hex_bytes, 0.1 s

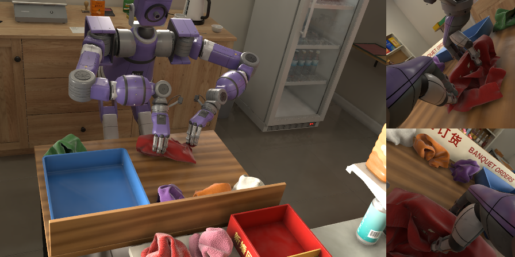R 15 879 1268, -1 100 0, 16 0 -99, 44, tips 24 2 124, 20 63 127, 3 60 127, -13 56 122. L 126 874 1338, -17 93 -34, 41 38 83, 0, tips 13 -41 125, 21 -51 126, 3 -48 126, -12 -47 121. Base. Camera 927, 8 52 85, 99 -16 0

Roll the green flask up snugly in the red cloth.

7FF8017EE800800800B237FF80D7F97FD7EC8008027EF8048008008008027FC7F0800800800FFF800800800800800800800800800800800800800800800
